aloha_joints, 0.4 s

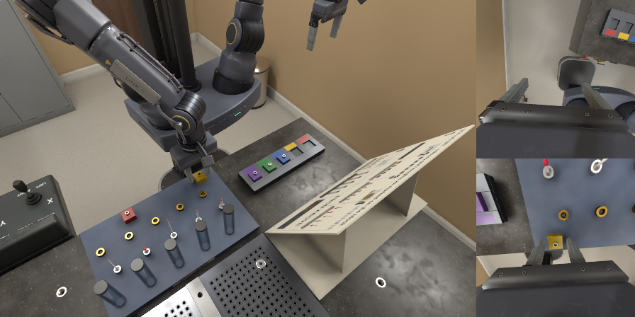R joints 27 17 29 127 -40 47 39, 341 -235 46, -1 0 -100, -12 -99 0, 44. L joints -13 -10 -11 109 -22 82 5, 311 301 239, 0 0 -100, 0 -100 0, 110. Torso joints 495. Base. Camera 762 -464 664, -48 43 -77, 67 74 0
[-0.228, -0.178, -0.197, 1.899, -0.389, 1.440, 0.089, 1.00, 0.473, 0.298, 0.511, 2.211, -0.705, 0.818, 0.674, 0.40, 0.495, 0.000, 0.000, 0.000]

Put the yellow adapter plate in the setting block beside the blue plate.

[-0.228, -0.177, -0.197, 1.899, -0.389, 1.440, 0.089, 1.00, 0.467, 0.308, 0.500, 2.219, -0.732, 0.799, 0.695, 0.04, 0.495, 0.000, 0.000, 0.000]
